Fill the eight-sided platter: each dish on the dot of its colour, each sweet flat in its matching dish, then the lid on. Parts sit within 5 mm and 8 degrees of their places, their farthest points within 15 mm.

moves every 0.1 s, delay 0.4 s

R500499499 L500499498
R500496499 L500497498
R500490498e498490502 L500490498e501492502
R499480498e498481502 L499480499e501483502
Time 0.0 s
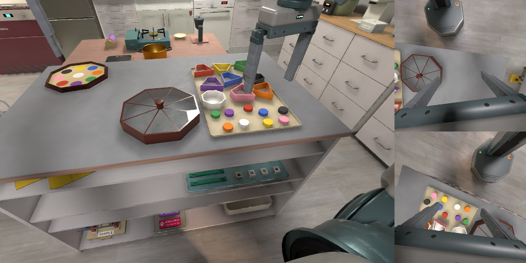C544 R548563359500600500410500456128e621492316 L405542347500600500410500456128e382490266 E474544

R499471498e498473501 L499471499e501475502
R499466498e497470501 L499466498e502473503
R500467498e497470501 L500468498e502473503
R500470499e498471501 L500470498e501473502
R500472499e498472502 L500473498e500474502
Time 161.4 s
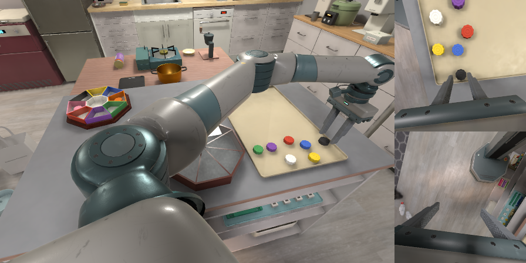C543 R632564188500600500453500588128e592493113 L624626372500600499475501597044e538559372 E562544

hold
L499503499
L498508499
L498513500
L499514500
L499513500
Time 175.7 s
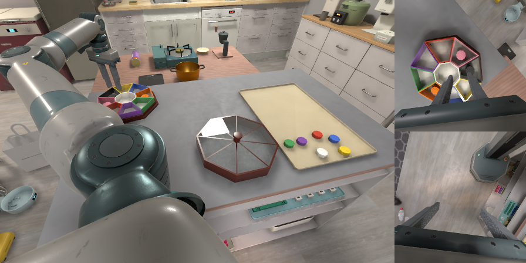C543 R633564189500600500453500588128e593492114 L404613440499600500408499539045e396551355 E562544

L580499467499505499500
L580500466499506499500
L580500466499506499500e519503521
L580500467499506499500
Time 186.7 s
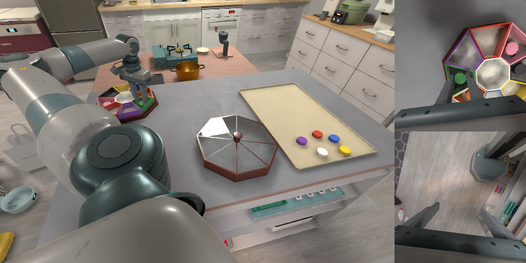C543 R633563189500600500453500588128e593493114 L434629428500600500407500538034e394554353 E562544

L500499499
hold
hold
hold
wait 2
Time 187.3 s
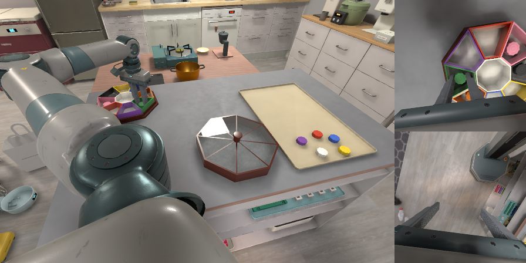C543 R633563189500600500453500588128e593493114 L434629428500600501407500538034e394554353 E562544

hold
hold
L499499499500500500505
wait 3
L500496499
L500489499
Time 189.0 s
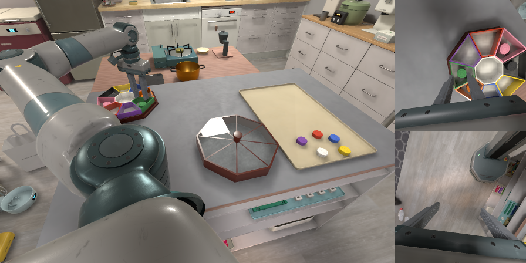C543 R633563189500600500453500588128e593493114 L437617427500600501407500538039e394552353 E562544

L580499471500495499500e532501530
L581499471499495499500e537500532
L581499471499495499500e543501535
L581499471500495499500
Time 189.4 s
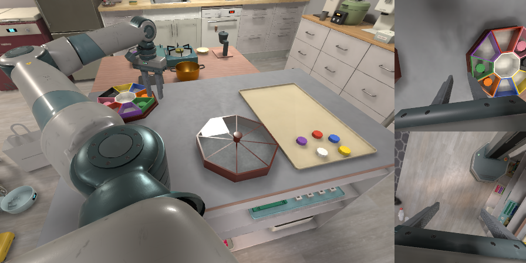C543 R633563189500600500453500588128e593492114 L457613420499600500406499535044e399552358 E562544

L581499470500495499500
L581498470500495499500
L581499470500495499500
L581499471500495499500
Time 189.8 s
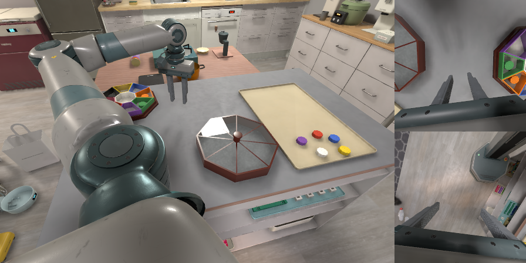C543 R633563189500600500453500588128e593492114 L483613411499600500405499530044e410552369 E562544

L581499471500495499500
L581499471499495499500
Re501500501 L580499471500495500500e578500520
L580499471500495500500
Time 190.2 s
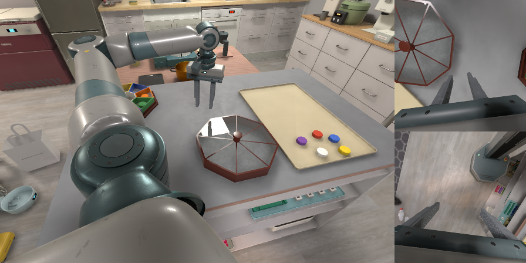C543 R633563189500600500453500588128e593493113 L510613402500600500403499524044e428552380 E562544

L581498471500495499500
L581498471500495499500
L581499471500495499500
L580499471500495499500
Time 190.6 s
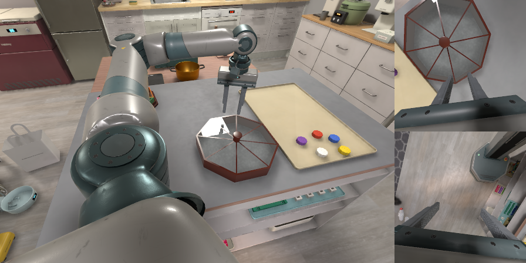C544 R632563188500600500453500588128e593493113 L537613393500600500402500518044e453554389 E562544

L580499471500495499500e583499489
L580499471501495499500e582498483
L580499471501495499500e582497478
L581499471501495499500e580497471
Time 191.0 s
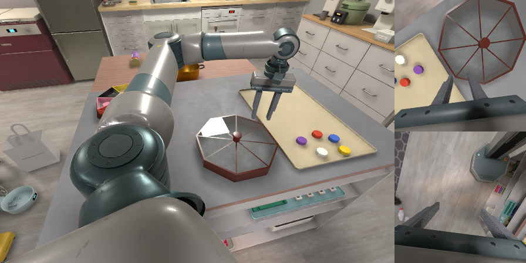C544 R632563188500600500453500588128e592493113 L560613385499600500401499513044e480553392 E562544

L581498472500495499500
L580499472500496499500
L578501473501497499500
L573505475501498499500
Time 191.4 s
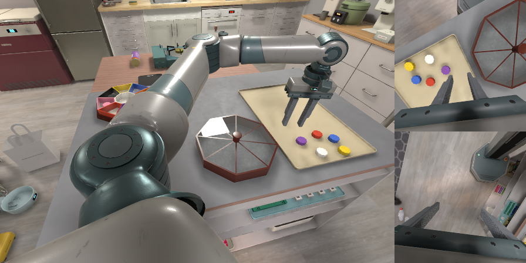C544 R632564188500600500453500588128e592493113 L590613375499600500400499507044e507553387 E562544

L561516479
L545527484
L527533491
L513530497
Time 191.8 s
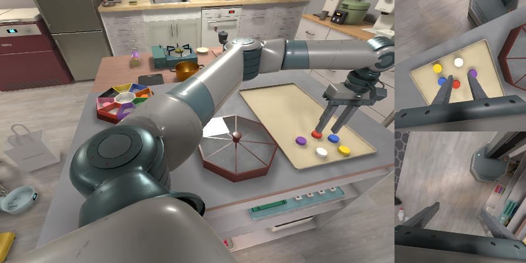C543 R632564188500600500453500588128e592493113 L617613366499600499400499502044e533553375 E562544

L504520501
hold
L499503500
hold
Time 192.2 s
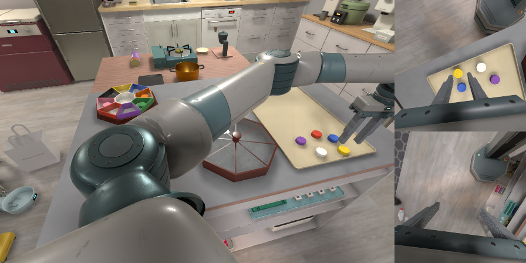C543 R632564188500600500453500588128e591493113 L634620360499600500400499501044e550556362 E562544

hold
hold
hold
L498499501
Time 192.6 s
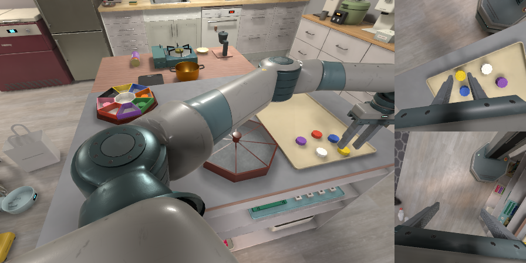C543 R632564188500600500453500588128e592493113 L636626360499600500400499501044e551559361 E562544

L497499501
L497499502
hold
hold
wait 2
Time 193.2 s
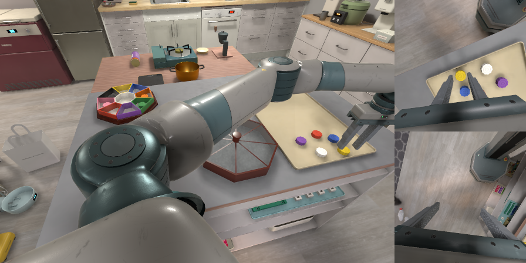C543 R632564188500600500453500588128e592493113 L636626360500600500400500501044e550559361 E562544

L498504500
L498509500e502503498
L498513500
L499514500
L499512500
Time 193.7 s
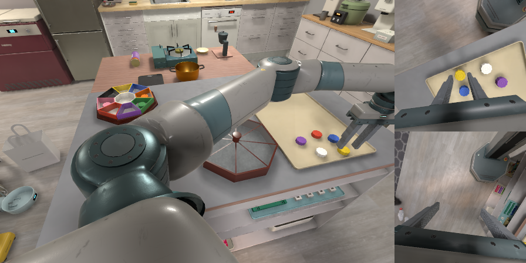C543 R632564188500600500453500588128e592493113 L636626360500600500400500501044e550559362 E562544

L499509500
L499505500
hold
hold
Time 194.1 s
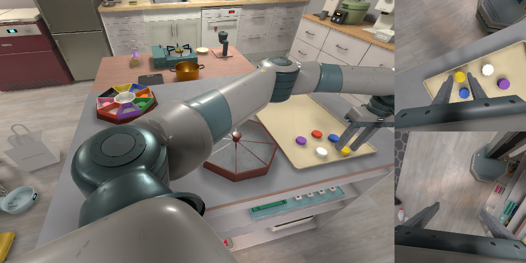C543 R632563188500600500453500588128e592493113 L636629360500600500400500501044e550560361 E562544

L498500500500500499497
hold
hold
L499499500500500500497
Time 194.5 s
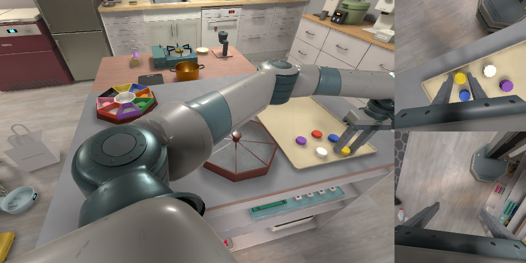C543 R632563188500600500453500588128e592493113 L636632360500600500400500501044e550561361 E562544

hold
L499499500500500500497
hold
L498499500500500500497
